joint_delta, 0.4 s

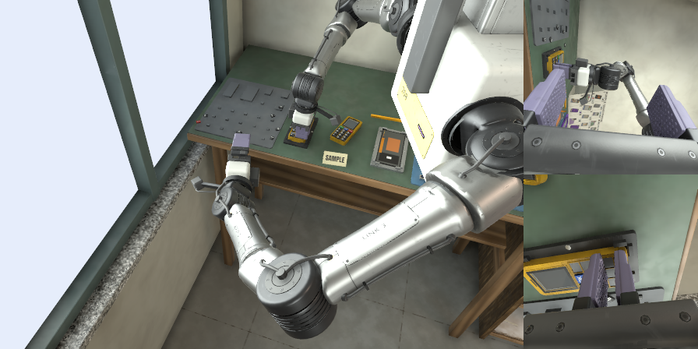R joints 12 70 -58 132 44 -74 82, 257 -321 896, 0 0 -100, 37 93 0, 12. L joints 67 25 -105 92 20 31 132, 445 -82 1045, -12 -99 0, 0 0 100, 94. Torso joints 468. Base. Camera 433 661 1787, -3 -67 -74, -100 4 1

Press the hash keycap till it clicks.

R515503511508523483501510 L501500500501500500501500 B500500500
